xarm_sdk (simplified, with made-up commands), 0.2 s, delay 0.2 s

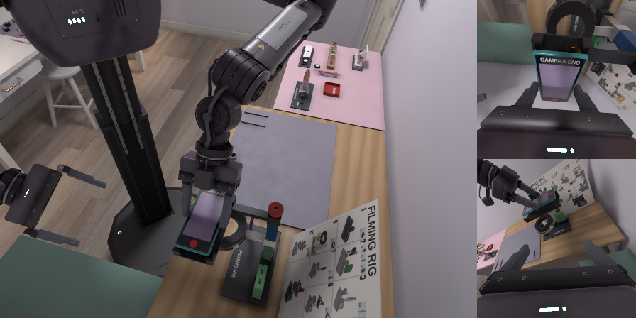R 382 -165 291, 50 71 -50, 60 -70 -39, 110. L 505 37 294, 34 -36 -87, 74 68 1, 70. Base. Camera 807 -78 833, -56 35 -75, 50 86 3
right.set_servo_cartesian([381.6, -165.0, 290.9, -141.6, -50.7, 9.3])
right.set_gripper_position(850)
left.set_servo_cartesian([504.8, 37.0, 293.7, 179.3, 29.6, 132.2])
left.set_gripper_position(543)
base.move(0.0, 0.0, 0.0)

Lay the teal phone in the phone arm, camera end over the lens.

right.set_servo_cartesian([381.0, -164.1, 291.2, -141.8, -50.7, 9.4])
left.set_servo_cartesian([505.7, 37.5, 291.7, 185.0, 31.4, 135.5])
left.set_gripper_position(443)
base.move(-0.2, 0.1, 0.0)
